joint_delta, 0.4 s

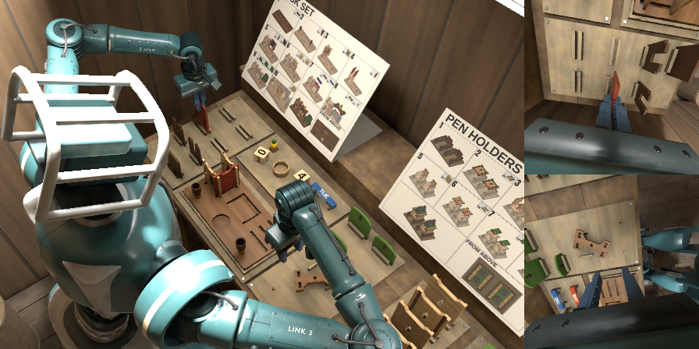R joints 81 57 -73 134 93 -100 -10, 322 -196 159, 0 0 -100, -100 5 0, 36. L joints 112 58 -122 97 -80 75 -66, 474 336 116, 1 0 -100, -98 18 -1, 5. Torso joints 370. Base. Camera -95 -573 1191, 40 45 -80, 74 -67 -1

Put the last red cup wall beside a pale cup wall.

R501500500500501500500500 L556470554610539564234495 B500500500
